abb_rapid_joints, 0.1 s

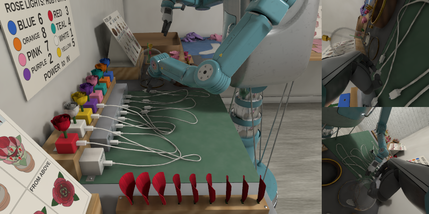R joints 53 68 -43 125 96 -67 -46, 398 -220 258, 24 -1 -97, 0 100 -1, 9, tips 18 30 106, 18 64 108, 6 44 74. L joints 40 15 -60 85 42 -46 -48, 485 -37 35, 46 -3 -89, 2 100 -3, 1, tips 18 -33 107, 19 -57 108, 7 -43 68. Torso joints 328. Base. Camera 383 1013 512, 3 -88 -48, -100 -2 -3
T_ROB_R: MoveAbsJ [52.9,68.0,-43.1,125.3,95.7,-67.1,-46.3], vmax, fine, tool0;
T_ROB_R: g_MoveTo 9.0;
T_ROB_R: Set_thumb [17.7,29.9,106.5];
T_ROB_R: Set_index [17.9,64.2,107.9];
T_ROB_R: Set_middle [6.2,43.7,73.7];
T_ROB_L: MoveAbsJ [40.3,14.5,-60.4,85.1,42.1,-45.8,-48.0], vmax, fine, tool0;
T_ROB_L: g_MoveTo 1.5;
T_ROB_L: Set_thumb [18.1,-33.5,107.3];
T_ROB_L: Set_index [19.0,-56.6,108.1];
T_ROB_L: Set_middle [6.5,-43.3,67.7];
Set_torso [328.5];
Set_base [0.0,0.0,0.0];

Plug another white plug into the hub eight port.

T_ROB_R: g_MoveTo 9.4;
T_ROB_R: Set_thumb [17.6,30.0,106.4];
T_ROB_R: Set_index [17.1,64.3,108.3];
T_ROB_R: Set_middle [6.2,43.9,73.7];
T_ROB_L: MoveAbsJ [45.4,11.0,-60.3,79.8,41.7,-50.9,-47.0], vmax, fine, tool0;
T_ROB_L: g_MoveTo 0.0;
T_ROB_L: Set_thumb [20.0,-54.7,93.6];
T_ROB_L: Set_index [22.6,-37.3,94.5];
T_ROB_L: Set_middle [6.6,-43.3,64.8];
